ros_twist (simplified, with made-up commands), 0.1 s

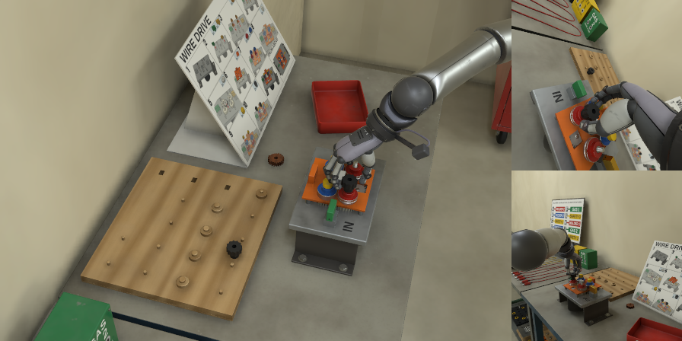R 448 -199 152, -1 1 -100, 97 25 -1, 35, tips 13 15 104, 20 63 105, 5 63 105, -8 34 55. Base. Camera 534 732 1075, 7 -71 -70, -99 -10 1

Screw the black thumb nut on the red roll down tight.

twist: {linear: {x: 0.000, y: 0.000, z: 0.000}, angular: {x: 0.01, y: -0.01, z: 1.84}}
gripper: {position: 0.036}
thumb: {thumb_x: 0.000, thumb_y: 0.000, thumb_z: 0.000}
index: {index_x: 0.000, index_y: 0.000, index_z: 0.000}
middle: {middle_x: 0.000, middle_y: 0.000, middle_z: 0.000}
ring: {ring_x: 0.000, ring_y: 0.000, ring_z: 0.000}
cmd_vel: {linear: {x: 0.000, y: 0.000}, angular: {z: 0.00}}
